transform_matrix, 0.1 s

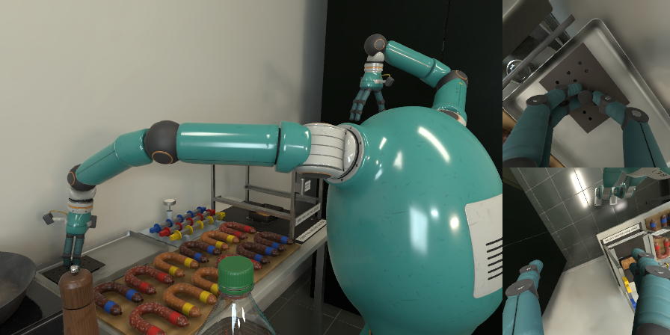R 330 -278 402, 0 0 -100, 0 100 0, 126, tips 0 -75 146, 12 74 147, -12 74 147. L 497 672 34, 5 17 -98, 94 -35 -1, 13, tips 0 16 145, 12 -15 146, -12 -13 146. Base. Camera -476 757 504, 81 -54 -23, -55 -83 1
right matrix: -1.000 0.002 0.001 0.330 0.002 1.000 0.002 -0.278 -0.001 0.002 -1.000 0.402; gripper: 0.126; thumb: 0.000 -0.075 0.146; index: 0.012 0.074 0.147; middle: -0.012 0.074 0.147
left matrix: 0.343 0.938 0.055 0.497 0.922 -0.347 0.174 0.672 0.182 -0.009 -0.983 0.034; gripper: 0.013; thumb: 0.000 0.016 0.145; index: 0.012 -0.015 0.146; middle: -0.012 -0.013 0.146
base: 0.000 0.000 0.000

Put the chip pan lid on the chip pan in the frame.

right matrix: -1.000 0.002 0.001 0.329 0.002 1.000 0.002 -0.279 -0.001 0.002 -1.000 0.402
left gripper: 0.000; thumb: 0.000 0.002 0.139; index: 0.012 -0.006 0.142; middle: -0.012 -0.002 0.142
